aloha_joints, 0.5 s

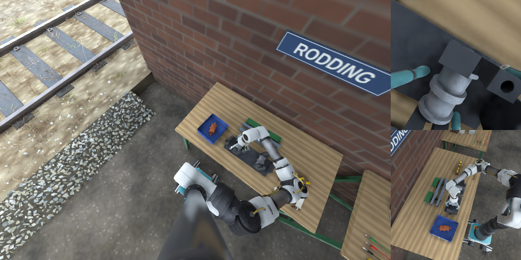R joints 60 37 -77 100 -115 88 151, 452 -86 35, 0 0 -100, 0 100 0, 97, tips 0 -55 199, 48 27 200, -47 27 200. Torso joints 470. Base. Camera 23 27 1119, 28 22 -93, 61 -79 0
[1.049, 0.650, -1.347, 1.750, -2.004, 1.540, 2.631, 0.55, 0.000, -0.055, 0.199, 0.048, 0.027, 0.200, -0.047, 0.027, 0.200, 0.470, 0.000, 0.000, 0.000]

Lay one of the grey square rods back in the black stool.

[1.182, 0.665, -1.276, 1.840, -1.865, 1.690, 2.657, 0.56, 0.000, -0.055, 0.199, 0.048, 0.027, 0.200, -0.048, 0.028, 0.200, 0.470, 0.000, 0.000, 0.000]
